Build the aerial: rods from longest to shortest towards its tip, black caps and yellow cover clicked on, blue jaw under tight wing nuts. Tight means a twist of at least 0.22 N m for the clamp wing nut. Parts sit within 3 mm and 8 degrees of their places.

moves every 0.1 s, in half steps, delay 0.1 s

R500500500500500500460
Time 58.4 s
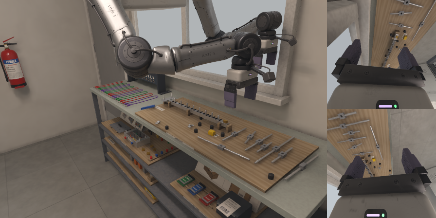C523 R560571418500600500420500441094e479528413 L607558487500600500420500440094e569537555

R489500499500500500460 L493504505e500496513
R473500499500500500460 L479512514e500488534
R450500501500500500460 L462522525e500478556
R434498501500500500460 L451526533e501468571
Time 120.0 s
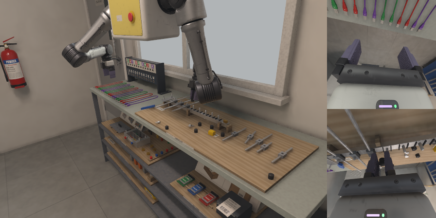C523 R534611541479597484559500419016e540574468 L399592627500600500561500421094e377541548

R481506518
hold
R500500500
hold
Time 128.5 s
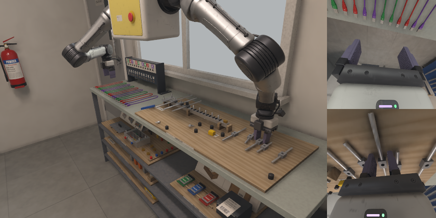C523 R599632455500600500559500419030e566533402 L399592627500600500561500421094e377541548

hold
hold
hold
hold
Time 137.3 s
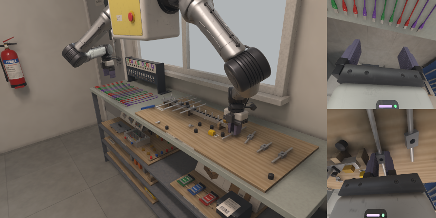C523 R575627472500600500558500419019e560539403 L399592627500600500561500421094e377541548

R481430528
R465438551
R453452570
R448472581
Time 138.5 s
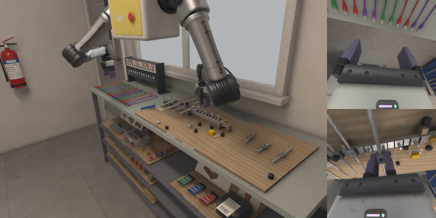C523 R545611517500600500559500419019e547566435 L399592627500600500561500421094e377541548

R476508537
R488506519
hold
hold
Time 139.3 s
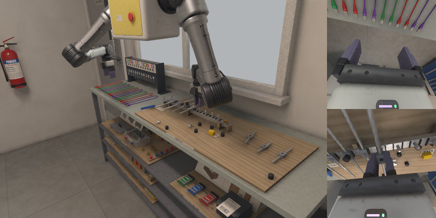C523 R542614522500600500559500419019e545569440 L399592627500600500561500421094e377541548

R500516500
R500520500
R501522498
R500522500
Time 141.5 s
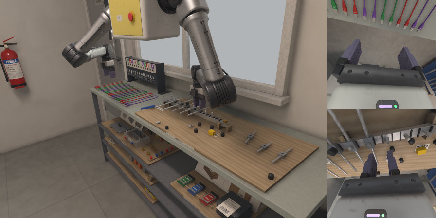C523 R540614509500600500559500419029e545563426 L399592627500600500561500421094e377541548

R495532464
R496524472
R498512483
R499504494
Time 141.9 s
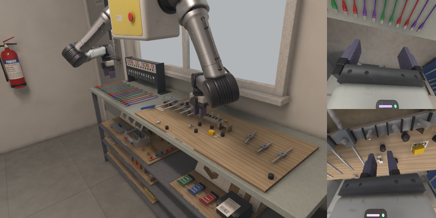C523 R539620501500600500559500419029e544560420 L399592627500600500561500421094e377541548

hold
hold
R500516500
R500532500
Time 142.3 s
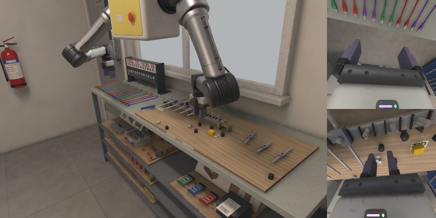C523 R539621501500600500559500419029e544560421 L399592627500600500561500421094e377541548

R499538502
R499538502
R500534500
R500526500
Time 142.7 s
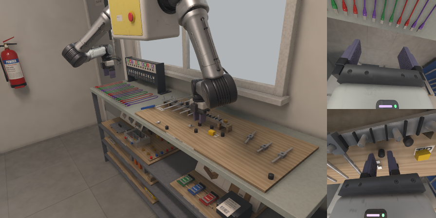C523 R539629501500600500559500419029e542562422 L399592627500600500561500421094e377541548

R500514500
hold
hold
R501500498500500500471
hold
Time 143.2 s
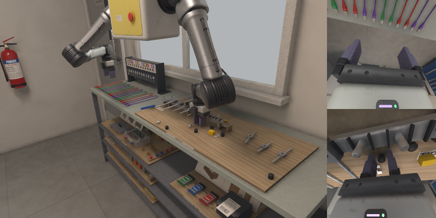C523 R539631501500600500559500419029e542562423 L399592627500600500561500421094e377541548

R500500500
hold
hold
hold
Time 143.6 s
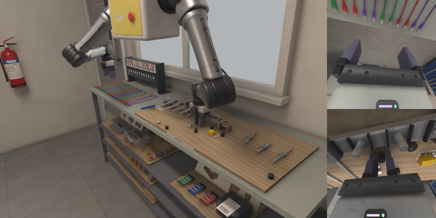C523 R539631501500600500559500419017e542562423 L399592627500600500561500421094e377541548

hold
hold
R502480504
R501456508
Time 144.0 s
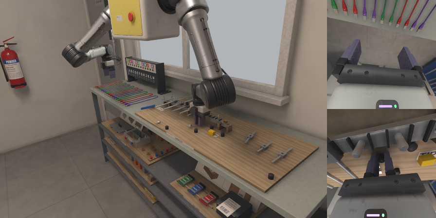C523 R539630501500600500559500419017e542562423 L399592627500600500561500421094e377541548

R504440521e515500509
R504432534
R506428551
R508432562
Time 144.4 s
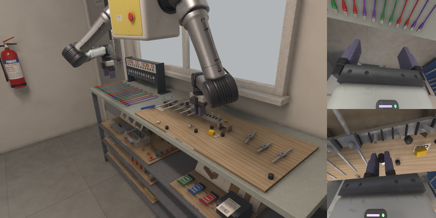C523 R540616508500600500559500419017e545563427 L399592627500600500561500421094e377541548

R507446569
R508468565
R507500543
R504526521
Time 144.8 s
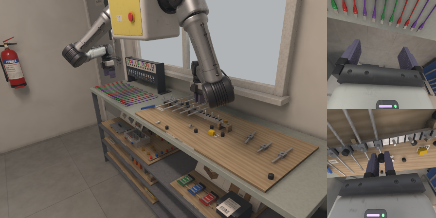C523 R542609521500600500559500419017e546568439 L399592627500600500561500421094e377541548

R501524506
hold
hold
hold
R500506500
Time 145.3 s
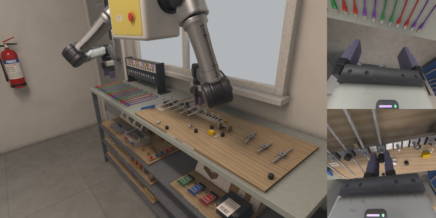C523 R542612522500600500559500419017e546569440 L399592627500600500561500421094e377541548

R500512500
R500516500
R498516499
R498516499
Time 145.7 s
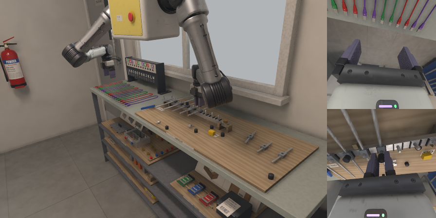C523 R542614522500600500559500419017e545569440 L399592627500600500561500421094e377541548

R500516500
R502512501
R500508500500500500510
R500506500500500500507
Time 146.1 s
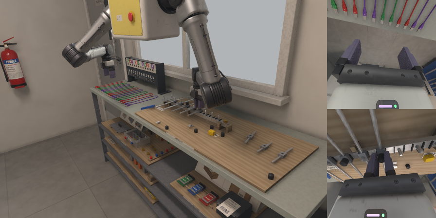C523 R542617522500600500559500419017e545569440 L399592627500600500561500421094e377541548

hold
hold
hold
hold
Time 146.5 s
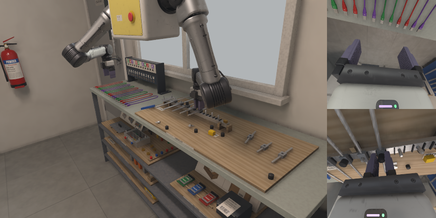C523 R542618522500600500559500419024e545569440 L399592627500600500561500421094e377541548

hold
hold
R500490500
R500482500
R500482500
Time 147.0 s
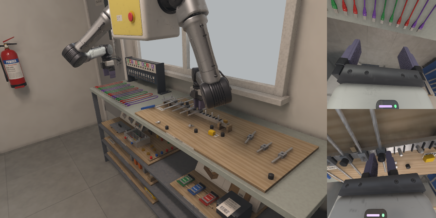C523 R542616522500600500559500419024e545569440 L399592627500600500561500421094e377541548

R500486500
hold
hold
R500500500500500500476
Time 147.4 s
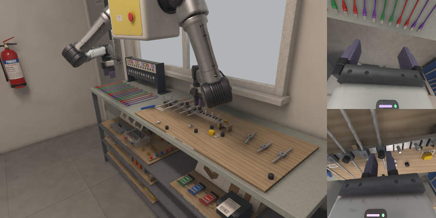C523 R542614522500600500559500419024e545569440 L399592627500600500561500421094e377541548

hold
hold
hold
hold
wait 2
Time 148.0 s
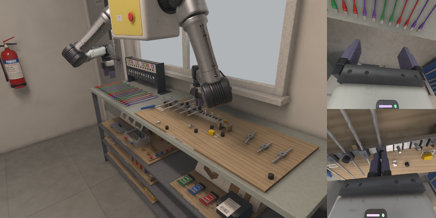C523 R542614522500600500559500419000e545569440 L399592627500600500561500421094e377541548

hold
R500502500
R500508500
R500514500
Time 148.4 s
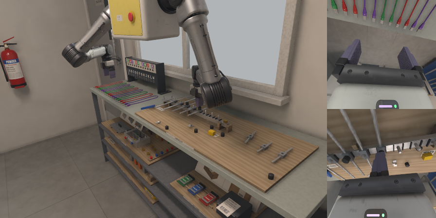C523 R542615522500600500559500419000e545569440 L399592627500600500561500421094e377541548

R500516500
R500522500
R498526499
R498530499
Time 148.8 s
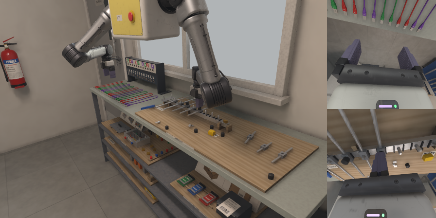C523 R542615522500600500559500419000e545569440 L399592627500600500561500421094e377541548

hold
hold
R498508499e507500501
R502488494498500499528
R509474472
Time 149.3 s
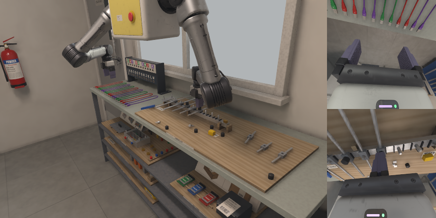C523 R542615522500600500559500419000e546569440 L399592627500600500561500421094e377541548

R520470445
R528484418
R532498406
R534506400
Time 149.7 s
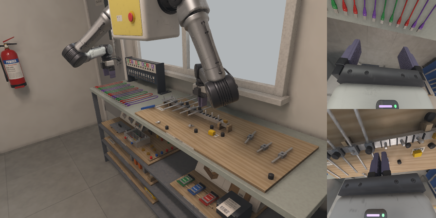C523 R546611509500600500559500419013e549561424 L399592627500600500561500421094e377541548

R534508400
R534508400
R534510400
R534510400
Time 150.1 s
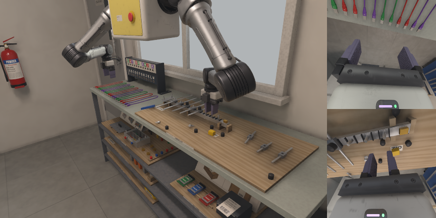C523 R554612487500600500559500419028e554544405 L399592627500600500561500421094e377541548

R534508400
R534508400e538402448
R534508400
R534508400
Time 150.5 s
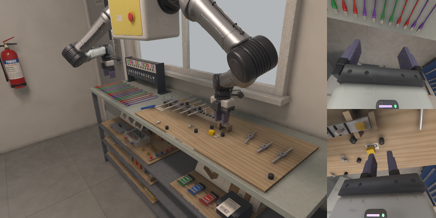C523 R561614465500600500559500419028e562524394 L399592627500600500561500421094e377541548

R533510399
R533510399
R534508400
R536508401
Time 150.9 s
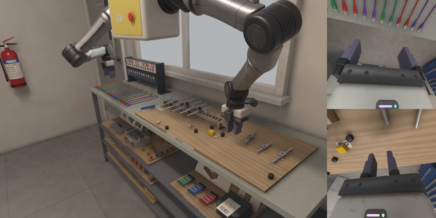C523 R568616443500600500559500419028e570505391 L399592627500600500561500421094e377541548

R534508400
R534508400
R533508402
R532508403
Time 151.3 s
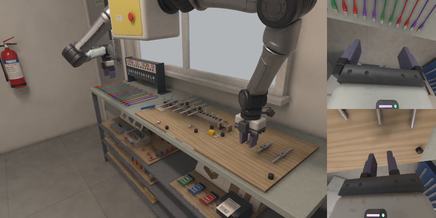C523 R576618422500600500559500419028e576495392 L399592627500600500561500421094e377541548

R530508409
R527508422
R522506436
R517504452
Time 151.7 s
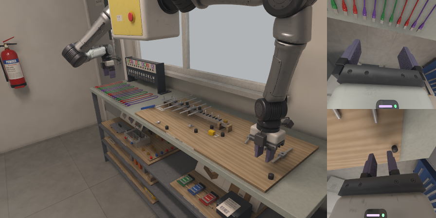C523 R582620403500600500559500419028e577492393 L399592627500600500561500421094e377541548

R511504466
R506502482
hold
hold
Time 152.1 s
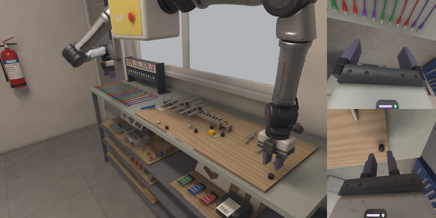C523 R584620397500600500559500419028e577492393 L399592627500600500561500421094e377541548

hold
R498516499
R498532499
R497542500
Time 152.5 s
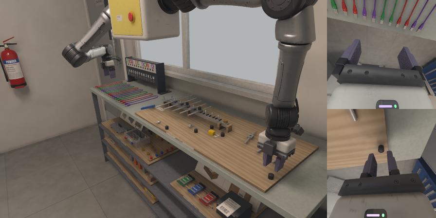C523 R584623397500600500559500419028e575496392 L399592627500600500561500421094e377541548

R502540501
R502534501
R500528500
R498516499
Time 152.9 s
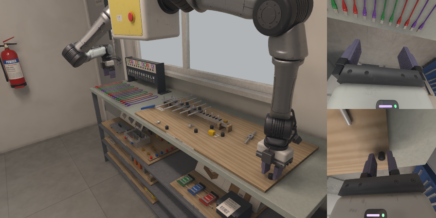C523 R584631397500600500559500419028e571504391 L399592627500600500561500421094e377541548

R501506498
R503500500
R502500501500500500472
hold
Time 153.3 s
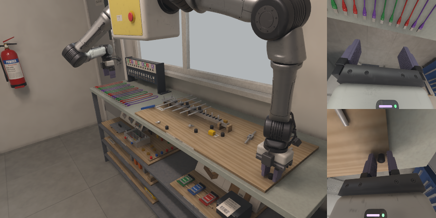C523 R584632397500600500559500419028e571505391 L399592627500600500561500421094e377541548

hold
hold
hold
hold
hold
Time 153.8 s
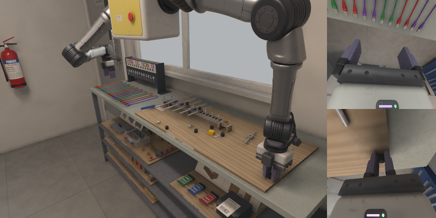C523 R584632397500600500559500419017e571505391 L399592627500600500561500421094e377541548

hold
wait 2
R495484514
R488468531
R480464552
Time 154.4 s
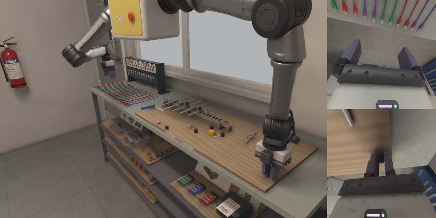C523 R583628400500600500559499419017e572502391 L399592627500600500561500421094e377541548

R471472574
R465478591
R463482600
R463484603
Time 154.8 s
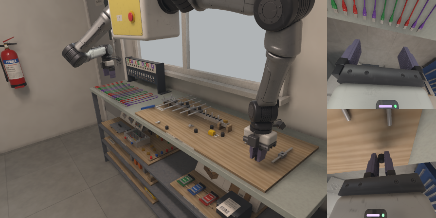C523 R576623419500600499559499419017e571500390 L399592627500600500561500421094e377541548

R463486603
R463486600
R462486602
R462486602
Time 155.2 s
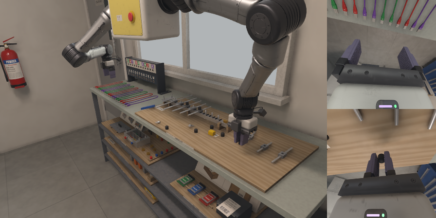C523 R568620441500600499559499419017e566510390 L399592627500600500561500421094e377541548

R462486602
R462486602
R462486602
R464486601
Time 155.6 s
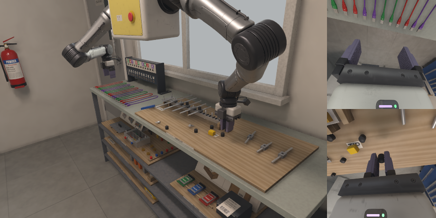C523 R560617463500600500559499419017e558527394 L399592627500600500561500421094e377541548

R463486600
R462486602
R462486602
R463486603
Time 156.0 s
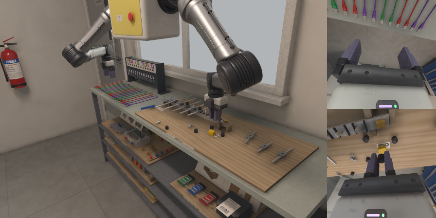C523 R552613485500600500559500419017e550547406 L399592627500600500561500421094e377541548

R464484601
R462484602
R463486600
R463488600
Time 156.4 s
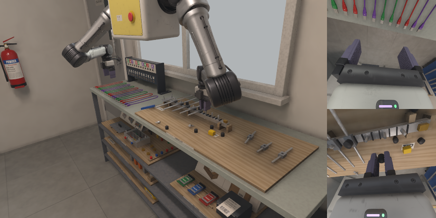C523 R544610507500600500559500419017e544563425 L399592627500600500561500421094e377541548

R463488600
R466494593
R470502581
R477514558
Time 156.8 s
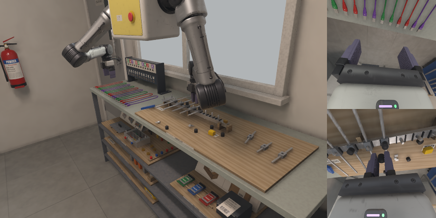C523 R536609527500600500559499419017e539572446 L399592627500600500561500421094e377541548

R485522536
R495516516
R499506504
hold
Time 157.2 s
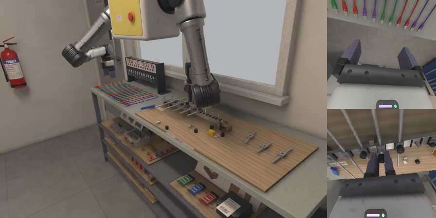C523 R535612532500600500559500419017e537573451 L399592627500600500561500421094e377541548

hold
R500506497
R501512498
R501514498
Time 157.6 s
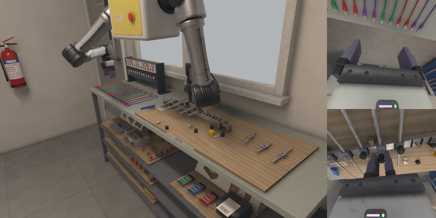C523 R535613532500600500559500419017e537573450 L399592627500600500561500421094e377541548

R500514500
R500516500
R500516500
R500514500e506500499
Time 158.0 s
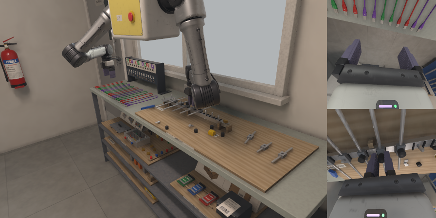C523 R535617532500600500559500419017e537573450 L399592627500600500561500421094e377541548

R500510500500500500510
R500504500500500500507
hold
hold
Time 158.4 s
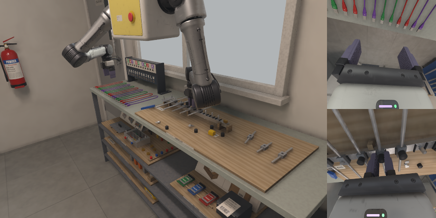C523 R535618532500600500559500419023e537573450 L399592627500600500561500421094e377541548

hold
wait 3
R500492500
R500482500
R500482500
